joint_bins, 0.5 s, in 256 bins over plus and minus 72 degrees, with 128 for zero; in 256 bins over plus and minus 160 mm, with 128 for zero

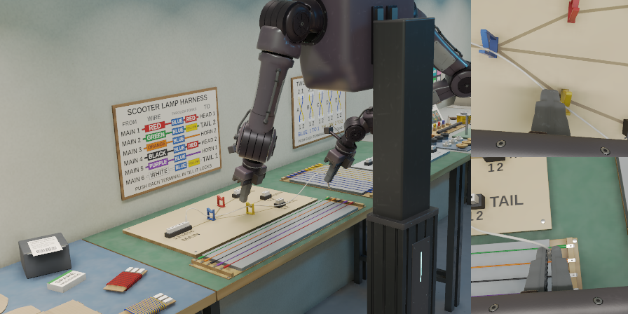R joints -34 41 -21 115 0 -42 39, 332 -226 877, 49 6 -87, 13 -99 0, 4. L joints 6 16 -47 87 3 -68 53, 447 66 853, 34 5 -94, 13 -99 -1, 0. Torso joints 917. Base. Camera -939 1242 1442, 75 -62 -24, -65 -76 -5

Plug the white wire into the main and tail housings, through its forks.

130 126 125 127 130 127 126 1 128 127 122 120 133 136 129 0 129 128 128 128
